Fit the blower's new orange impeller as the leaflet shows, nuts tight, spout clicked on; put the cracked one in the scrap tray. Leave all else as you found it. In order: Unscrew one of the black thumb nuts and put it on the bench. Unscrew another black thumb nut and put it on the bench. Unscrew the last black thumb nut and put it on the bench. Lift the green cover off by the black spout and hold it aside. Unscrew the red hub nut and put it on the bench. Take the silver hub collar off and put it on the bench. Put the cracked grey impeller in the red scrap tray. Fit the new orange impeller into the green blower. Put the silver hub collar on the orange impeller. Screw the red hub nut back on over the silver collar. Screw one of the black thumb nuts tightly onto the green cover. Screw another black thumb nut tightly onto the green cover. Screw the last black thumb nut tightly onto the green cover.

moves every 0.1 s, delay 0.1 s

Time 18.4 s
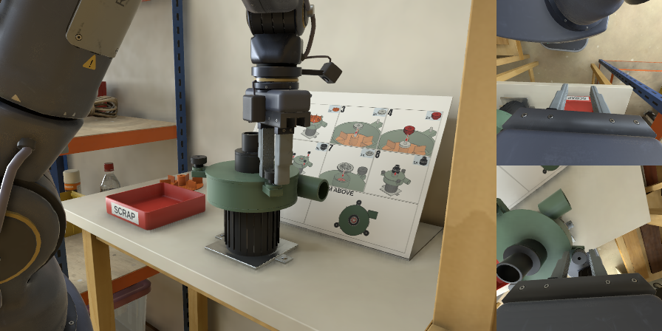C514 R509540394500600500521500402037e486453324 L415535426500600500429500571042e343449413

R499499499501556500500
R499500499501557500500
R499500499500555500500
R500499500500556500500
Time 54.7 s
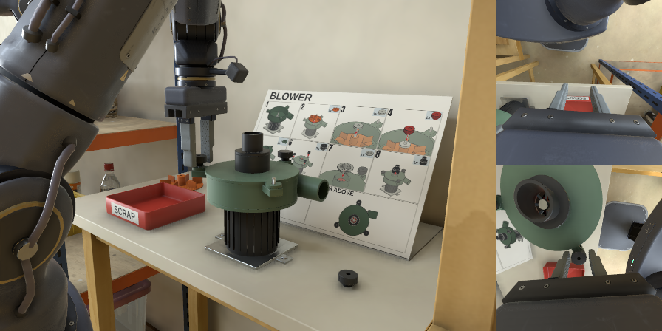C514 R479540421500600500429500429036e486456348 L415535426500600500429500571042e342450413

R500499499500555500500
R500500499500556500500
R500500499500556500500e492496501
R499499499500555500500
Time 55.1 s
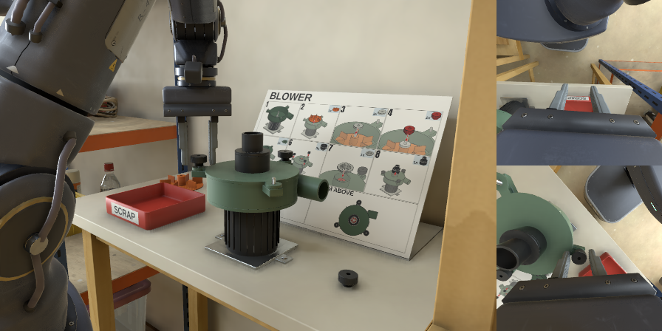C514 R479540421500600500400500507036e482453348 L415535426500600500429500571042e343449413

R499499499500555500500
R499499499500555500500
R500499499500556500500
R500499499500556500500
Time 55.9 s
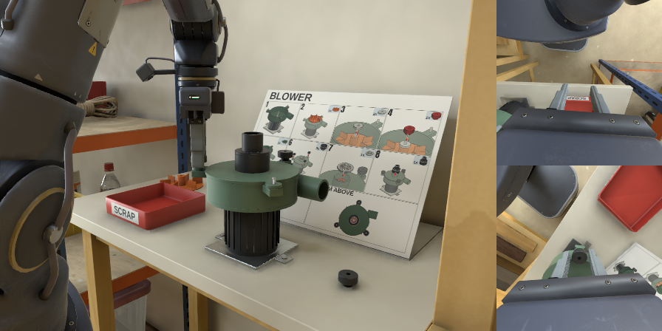C514 R479540421500600500519500598036e471450350 L415535426500600500429500571042e343449413

R499499499501555500500
R499499499501555500500
R499499499500552500464
R500500499500531500500
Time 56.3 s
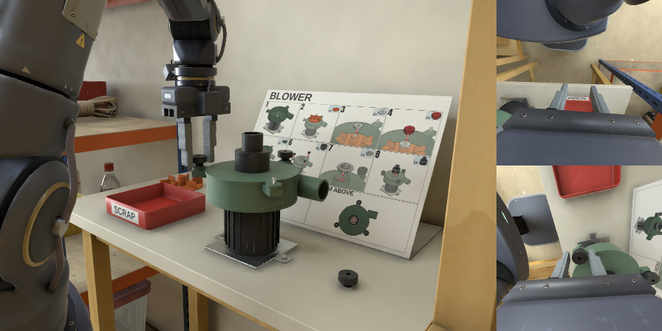C514 R478540421500600500585500552036e466448351 L415535426500600500429500571042e343449413

R500500499500511500500
hold
hold
hold
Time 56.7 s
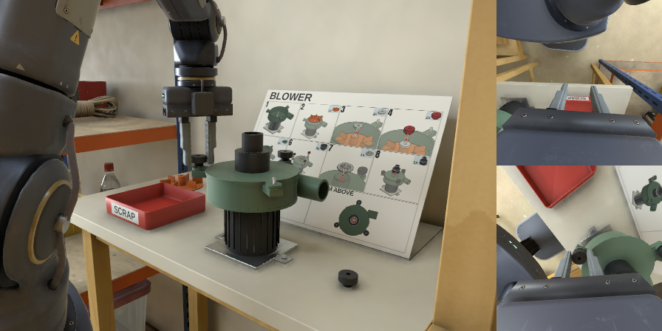C514 R479540421500600500594500535026e466448351 L415535426500600500429500571042e343449413

hold
hold
R499499499500477500500
R499499499500453500500
R499499499500445500500
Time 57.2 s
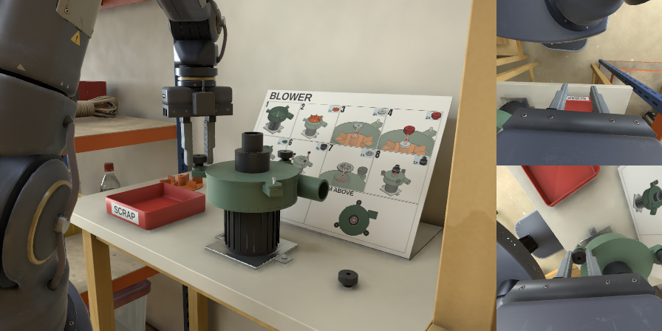C514 R479540421500600500582500557025e468449351 L415535426500600500429500571042e343449413

R499499499500445500500e516503496
R499499499500445500500
R499499499500444500500
R499499499500444500500
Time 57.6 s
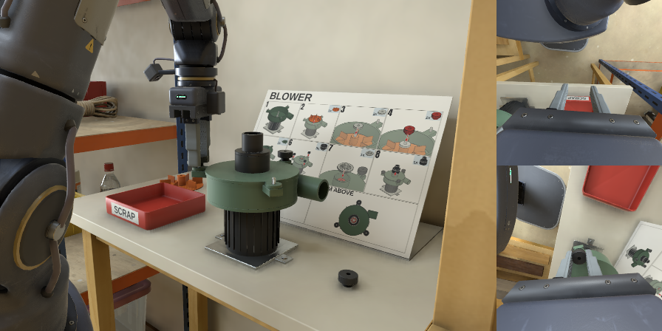C514 R479540421500600500512500599025e474450349 L415535426500600500429500571042e342449413

R499499499500445500500
R499499499500444500500
R499499498500444500500
R499499498500444500500
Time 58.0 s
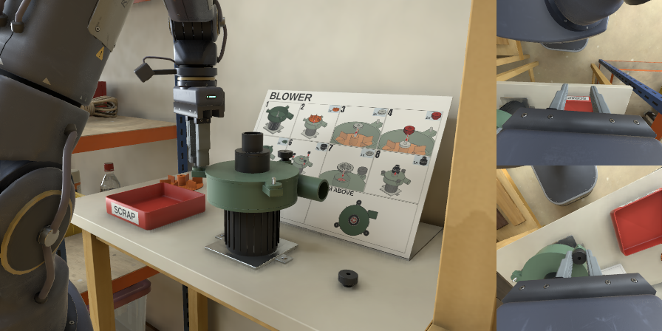C514 R479540421500600500434500575025e479452348 L415535426500600500429500571042e342449413

R499499498500445500500
R499499498500445500500
R499499498500445500500
R499499498499445500500
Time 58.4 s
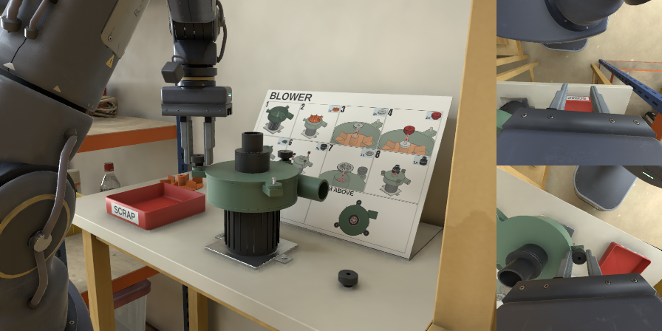C514 R479540421500600500400500500025e483454348 L415535426500600500429500571042e342449413

R499499498499444500500
R499499498500445500500
R500499498500445500500
R500499498500443500500e515509500
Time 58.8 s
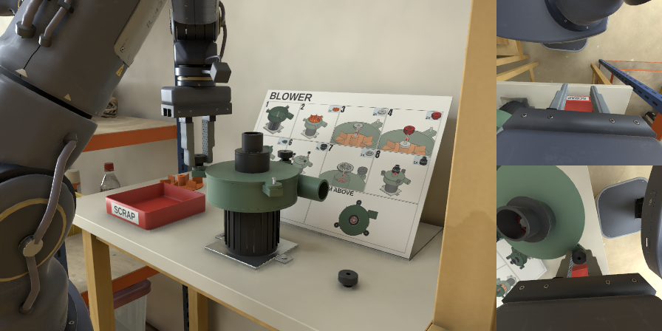C514 R479540421500600500433500426025e488456347 L415535426500600500429500571042e342449413

R500499498500444500500
R500499498500445500500
R500499499500445499500
R500499499500445499500
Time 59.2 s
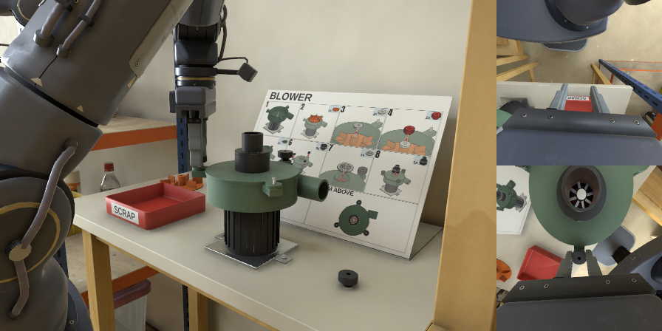C514 R479540421500600500512500401025e494460347 L415535426500600500429500571042e342449413

R500499499500444500500
R500499499500444500500
R500499499500449500511e514513501
R500499499500468500500
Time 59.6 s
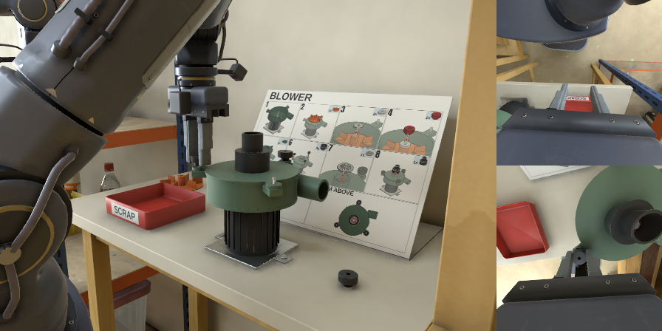C514 R479540421500600500582500443025e500465347 L415535426500600500429500571042e342449413

hold
R499499499500499500500
R499500499500500500500
hold
hold
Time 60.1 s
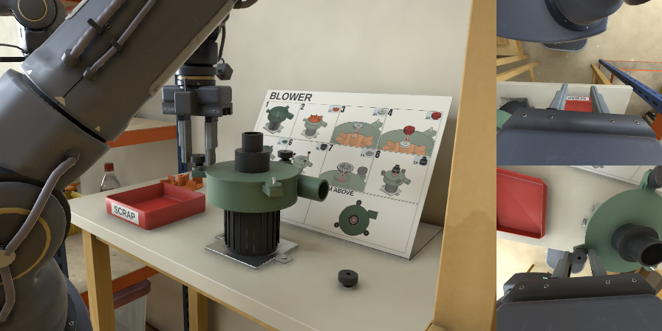C514 R479540421500600500591500459036e500466347 L415535426500600500429500571042e342449413

hold
R500499499500524500500
R500499499500548500500
R499499499500555500500
R499499499500555500500
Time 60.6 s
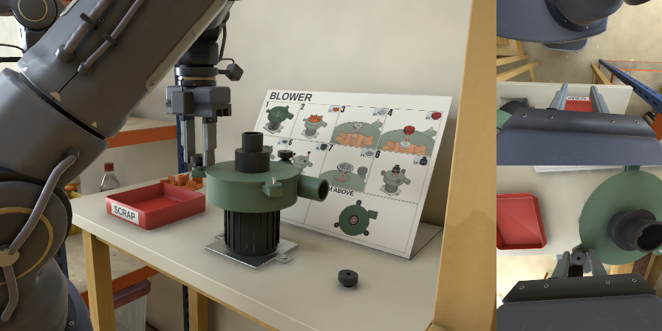C514 R479540421500600500563500422036e496462347 L415535426500600500429500571042e342449413

R499499499500556500500
R500499499500556500500
R500499499500556500500
R499499499500555500500
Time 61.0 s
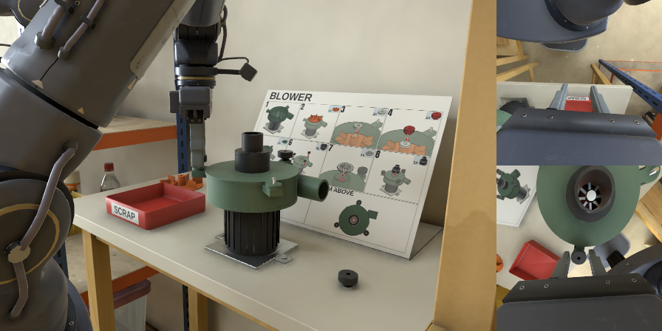C514 R479540421500600500483500402036e490458347 L415535426500600500429500571042e342449413

R499499499500556499500
R500499500500556499500
R500499499500556500500e492495501
R499500499500556500500
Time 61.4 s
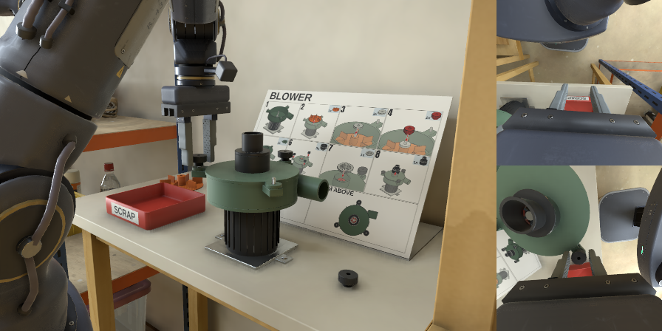C514 R479539421500600500414500449036e485455348 L415535426500600500429500571042e343449413

R499500499500555500500
R499499499501556500500
R500499499501557500500
R500499499500557500500
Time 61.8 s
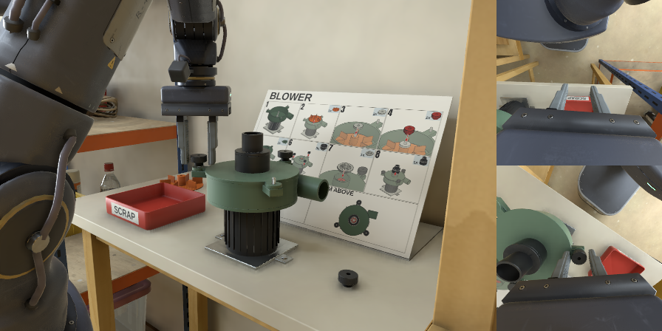C514 R479539421500600500405500531036e480452348 L415535426500600500429500571042e343449413

R500499499500556500500
R499499499500555500500
R499500499500557500500
R500500499500557500500
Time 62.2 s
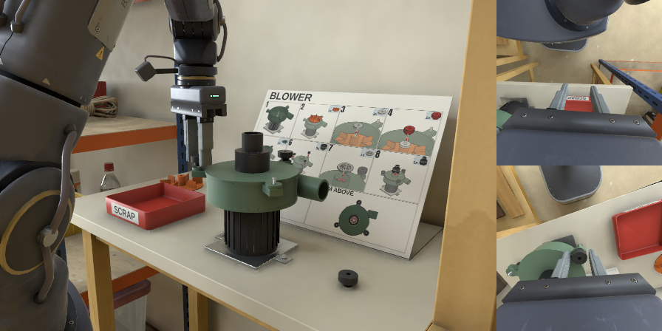C514 R479539421500600500460500592036e475450349 L415535426500600500429500571042e343449413

R500499499500557500500
R499499499501552500464
R499499499501532500500
R500499499500512500500
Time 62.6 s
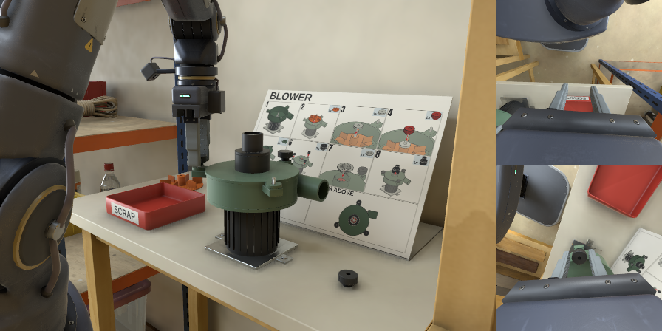C514 R479540421500600500537500593036e471449350 L415535426500600500429500571042e343449413

R500499499
hold
hold
hold
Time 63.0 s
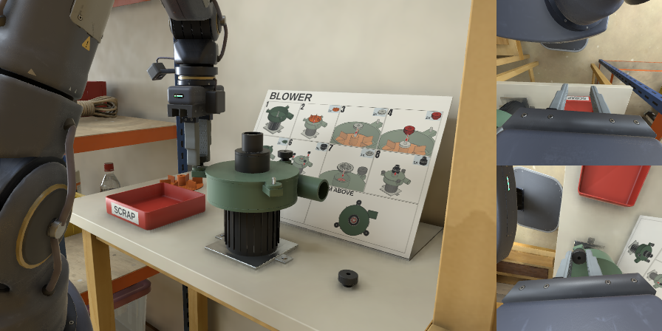C514 R479539421500600500541500591025e471449350 L415535426500600500429500571042e343449413

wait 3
R499500498
hold
hold
R499500498500476500500
R499500498500452500500
R499500498500444500500
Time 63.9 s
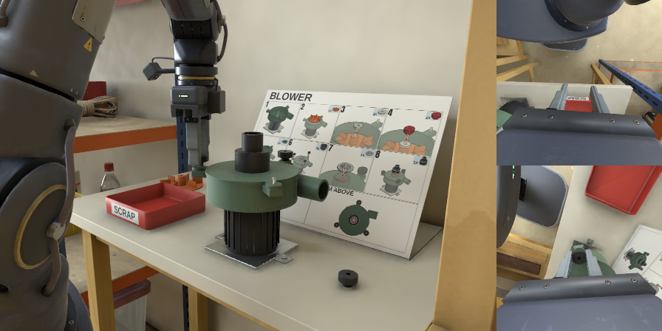C514 R479539421500600500508500600025e473450349 L415535426500600500429500571042e342449413

R499500498500443500500
R499500498500443500500e515505497
R499500498500443500500
R500500497500442500500
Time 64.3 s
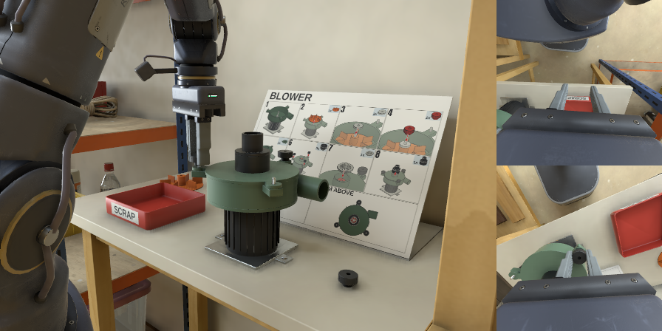C514 R479539421500600500430500571025e478452348 L415535426500600500429500571042e342449413

R500500497500443500500
R500500497500443500500
R500500497500443500500
R500500497500444500500
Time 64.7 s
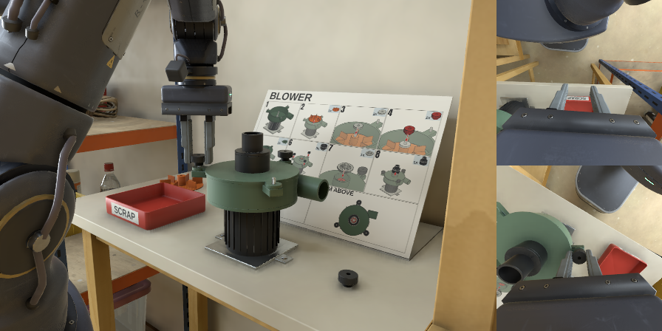C514 R479539421500600500400500494025e483454348 L415535426500600500429500571042e342449413

R500500497500443500500
R500500497500442500500
R500500497500443499500
R500500497500443499500
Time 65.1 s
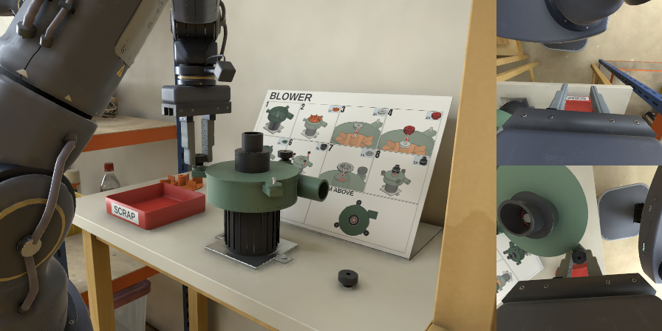C514 R479539421500600500439500420025e488456347 L415535426500600500429500571042e342449413

R500500497500443500500
R500500497500443500500e516511500
R500500498500442500500
R500500498500443500500
